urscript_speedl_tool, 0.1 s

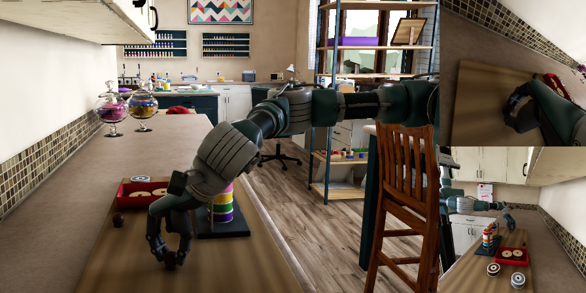R -85 327 601, 0 100 0, -85 -1 52, 20, tips 16 27 124, 24 62 125, 7 62 125, -10 40 62, -21 39 56. Base. Camera 366, 0 22 98, 100 0 0

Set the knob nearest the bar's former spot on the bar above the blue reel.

speedl(in_tool([-0.006, 0.004, -0.056, 0.00, 0.00, 0.00]), a=5)
rq_move(242)
set_thumb([0.000, 0.000, 0.000])
set_index([0.000, 0.000, 0.000])
set_middle([0.000, 0.000, 0.000])
set_ring([0.001, -0.001, -0.016])
set_little([0.000, 0.000, 0.000])
set_base([0.000, 0.000, 0.00])
